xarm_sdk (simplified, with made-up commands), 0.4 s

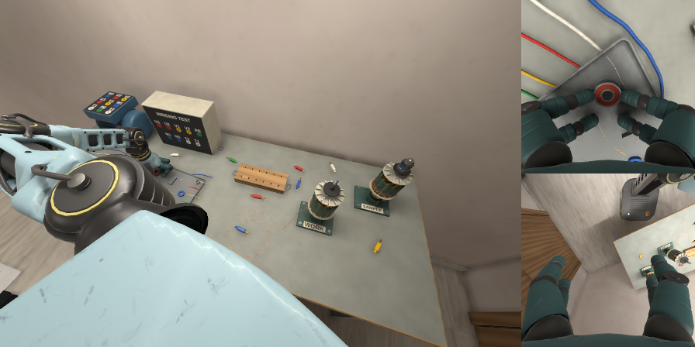R 272 -387 590, 0 0 -100, 0 100 0, 112, tips 19 -66 131, 19 66 131, -19 66 131, -19 -66 131. L 159 660 -2, 0 0 -100, 96 -27 0, 26, tips 19 21 110, 19 -22 110, -19 -20 109, -19 20 109. Base. Head 42 54. Camera 105 50 644, 44 39 -81, 67 -74 0
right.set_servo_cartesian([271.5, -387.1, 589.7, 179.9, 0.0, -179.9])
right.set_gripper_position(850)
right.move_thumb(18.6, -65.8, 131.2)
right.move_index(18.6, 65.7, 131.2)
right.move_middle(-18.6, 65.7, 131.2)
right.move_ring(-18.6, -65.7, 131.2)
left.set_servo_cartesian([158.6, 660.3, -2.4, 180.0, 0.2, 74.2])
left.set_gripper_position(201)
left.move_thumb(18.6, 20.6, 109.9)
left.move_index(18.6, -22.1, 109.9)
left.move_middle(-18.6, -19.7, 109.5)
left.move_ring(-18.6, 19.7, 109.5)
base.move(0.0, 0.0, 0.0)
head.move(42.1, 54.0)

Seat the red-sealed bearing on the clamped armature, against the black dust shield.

right.set_servo_cartesian([271.7, -386.7, 589.9, 179.9, -0.1, -179.9])
left.set_servo_cartesian([158.6, 660.2, -3.5, 179.9, 0.3, 74.3])
left.set_gripper_position(86)
left.move_thumb(18.6, 15.8, 107.4)
left.move_index(18.6, -15.9, 106.4)
left.move_middle(-18.6, -13.4, 106.4)
left.move_ring(-18.6, 13.3, 106.4)
base.move(0.0, -0.1, 0.0)
head.move(42.0, 54.0)
